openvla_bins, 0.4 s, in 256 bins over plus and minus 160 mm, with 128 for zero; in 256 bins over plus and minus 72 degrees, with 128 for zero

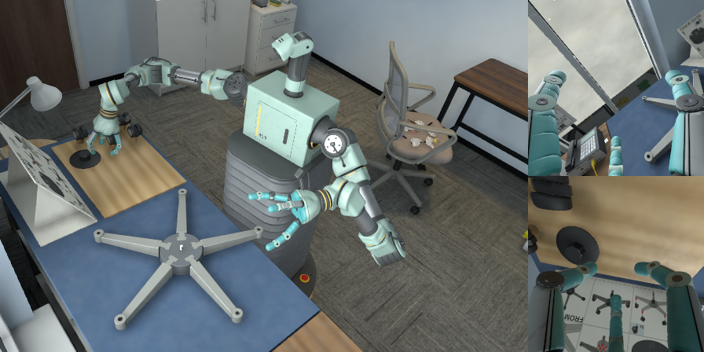R -598 -104 1581, -34 74 58, 33 67 -66, 60, tips 0 -38 147, 33 19 147, -33 19 147. L 4 106 1100, -92 24 -32, -40 -62 68, 142, tips 0 82 147, 71 -41 147, -71 -41 147. Base. Camera 1172, 12 -74 -66

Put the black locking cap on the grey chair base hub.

87 117 152 123 164 143 107 128 128 128 128 128 128 128 128 128 128 128 128 128 128 128 255 128 128 128 128 128 128 128 128 128 128 128 128
